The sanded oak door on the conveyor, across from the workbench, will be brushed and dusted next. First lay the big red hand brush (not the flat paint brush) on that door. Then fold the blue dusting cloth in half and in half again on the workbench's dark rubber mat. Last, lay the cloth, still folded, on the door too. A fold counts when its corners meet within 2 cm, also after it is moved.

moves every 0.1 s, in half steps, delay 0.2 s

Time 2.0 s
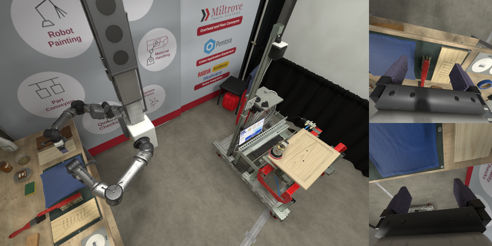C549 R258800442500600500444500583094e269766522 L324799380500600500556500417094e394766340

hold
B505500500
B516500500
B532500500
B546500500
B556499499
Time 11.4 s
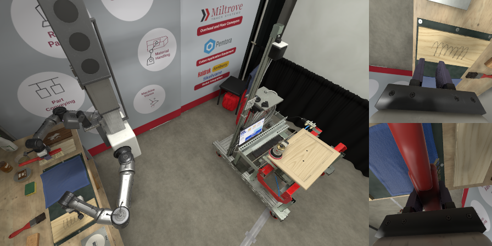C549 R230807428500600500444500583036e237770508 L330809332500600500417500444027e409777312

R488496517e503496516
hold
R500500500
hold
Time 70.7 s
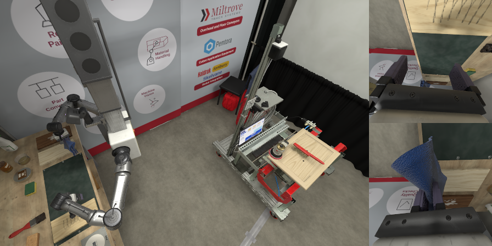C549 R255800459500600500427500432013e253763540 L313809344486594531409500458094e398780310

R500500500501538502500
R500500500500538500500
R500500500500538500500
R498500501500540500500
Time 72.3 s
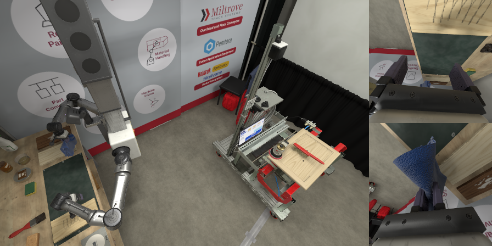C549 R255800459500600501400500499013e254760540 L313809344486594531409500458094e397780310

B494499492
R500500500 B489498485
B485498479
B480497474
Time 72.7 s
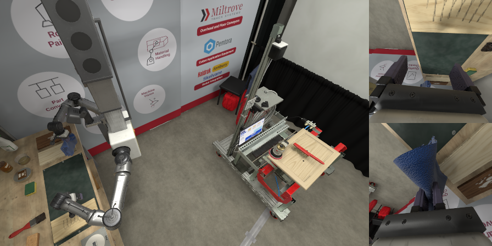C549 R256800461500600501400500500013e256760541 L312808346486594531408500460094e397780311

B475495468
B470493462
B466491457
B462489453
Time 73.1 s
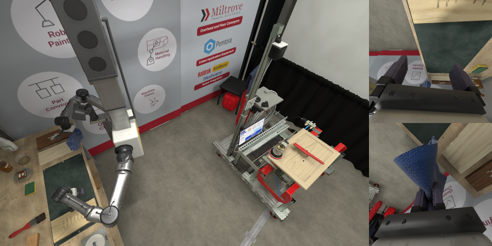C549 R264800476500600501400500508013e269760554 L310808356489594532405500468094e392780314

B458487448
B453484443
B450480439
B447476435
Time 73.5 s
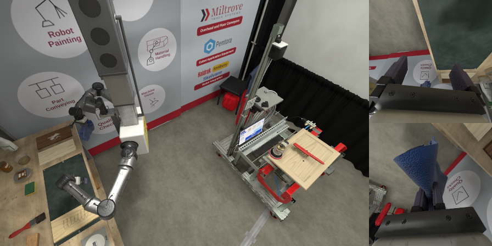C549 R278800499500600500402500521013e296760578 L310808375493594534402500479094e385780323

B444472433
B442467430
B441462428
B442458426
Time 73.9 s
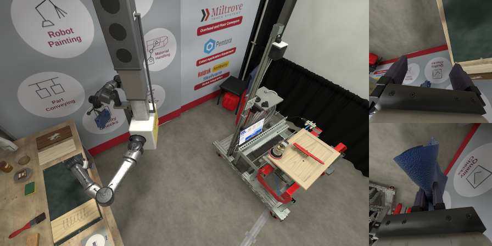C549 R309800539500600500409500541013e337760609 L313808411500594534400500501094e377780341

B442454424
B444450423
B446446423
B450443424
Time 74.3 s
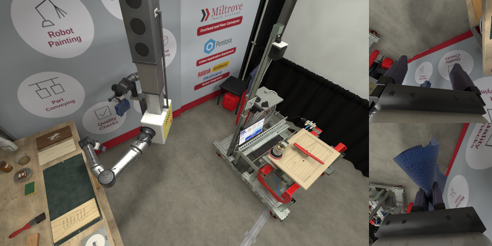C549 R348800579500600500420500560013e390760640 L324808453508594534403500523094e371780370

B454441425
B457440425
B462440427
B467440429
